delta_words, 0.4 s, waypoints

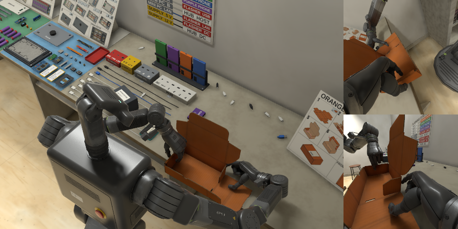R 187 1496 1038, -74 66 9, -20 -36 91, 49, tips 25 4 121, 15 92 125, 6 44 74, -10 40 66, -21 39 60. L -39 1465 1116, -7 100 5, -81 -8 58, 16, tips 16 -24 124, 16 -64 124, 6 -46 65, -10 -42 57, -22 -41 53. Base. Camera 2299, -2 73 68, 100 3 0

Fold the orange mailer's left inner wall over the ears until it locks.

R left 1 down 6 near 3 tipaway 1 open 13t490487499i500500500m500500500r500500500l500500500 L left 12 up 37 away 23 tipnear 6 tipright 8 open 9t499505500i499490501m500502509r500503506l501502505 B500500500
